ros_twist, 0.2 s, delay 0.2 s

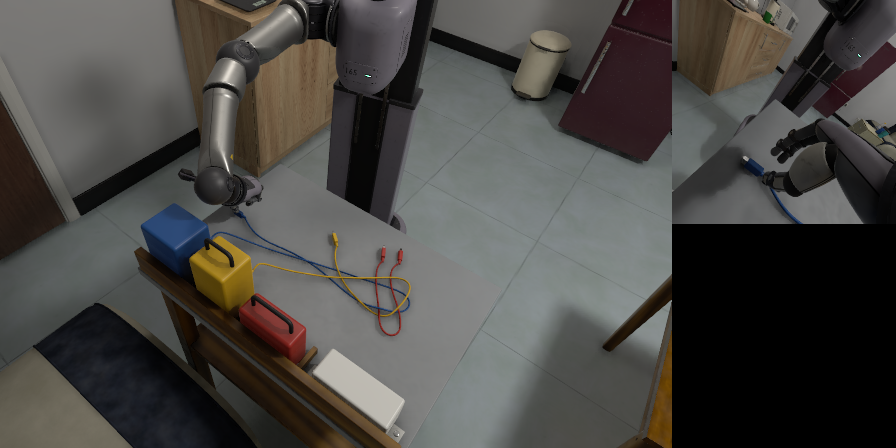R 491 -138 50, -14 -21 -97, -95 30 7, 19, tips 11 17 105, 20 48 105, 5 49 105, -8 34 55. Base. Camera 1119 276 788, -65 -19 -73, -36 93 7

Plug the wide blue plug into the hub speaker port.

twist: {linear: {x: -0.014, y: -0.025, z: -0.050}, angular: {x: 0.01, y: -0.02, z: -0.02}}
gripper: {position: 0.019}
thumb: {thumb_x: 0.000, thumb_y: 0.000, thumb_z: 0.000}
index: {index_x: 0.000, index_y: 0.000, index_z: 0.000}
middle: {middle_x: 0.000, middle_y: 0.000, middle_z: 0.000}
ring: {ring_x: 0.000, ring_y: 0.000, ring_z: 0.000}
cmd_vel: {linear: {x: 0.000, y: 0.000}, angular: {z: 0.00}}
